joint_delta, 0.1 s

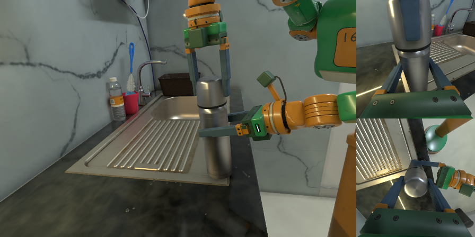R joints 118 -20 127 47 54 95 137, 446 -164 228, -8 3 -100, -42 90 6, 63. L joints 72 12 -103 79 -43 -6 -57, 443 -169 137, 37 -88 -30, -91 -41 8, 64. Torso joints 837. Camera 743 213 342, -45 -82 -35, -86 50 -7

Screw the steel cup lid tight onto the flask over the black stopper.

R502494495511506496530490 L500502500502498499501490
